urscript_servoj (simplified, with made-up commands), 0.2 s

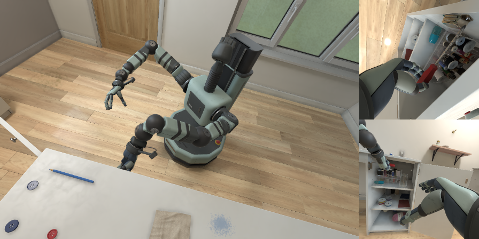R joints 144 60 26 105 -13 -19 -29, 549 -181 634, 11 79 -60, 88 20 43, 81, tips 13 -10 103, 18 89 104, 3 90 105, -11 90 102. L joints 111 12 105 45 84 39 140, 708 210 692, 91 41 -5, 1 9 100, 17, tips 11 -24 104, 20 -53 105, 5 -53 105, -8 -32 49. Torso joints 213. Camera 716 444 1333, -46 -43 -78, -80 57 17
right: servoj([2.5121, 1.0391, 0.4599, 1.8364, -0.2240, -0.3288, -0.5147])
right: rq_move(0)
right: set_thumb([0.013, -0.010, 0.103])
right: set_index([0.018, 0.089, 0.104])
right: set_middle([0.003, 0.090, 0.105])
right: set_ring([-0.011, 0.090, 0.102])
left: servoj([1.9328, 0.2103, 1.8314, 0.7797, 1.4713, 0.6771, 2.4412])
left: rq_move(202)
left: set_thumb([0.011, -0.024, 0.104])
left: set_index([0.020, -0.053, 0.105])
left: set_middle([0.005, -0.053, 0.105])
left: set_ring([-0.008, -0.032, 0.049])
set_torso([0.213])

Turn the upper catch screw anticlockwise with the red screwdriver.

right: servoj([2.5125, 1.0388, 0.4601, 1.8357, -0.2235, -0.3296, -0.5138])
left: servoj([2.0233, 0.1251, 1.7216, 0.5297, 1.4680, 0.4230, 2.3557])
left: rq_move(250)
left: set_thumb([0.015, -0.055, 0.090])
left: set_index([0.018, -0.037, 0.099])
left: set_middle([0.004, -0.037, 0.097])
left: set_ring([-0.008, -0.031, 0.049])
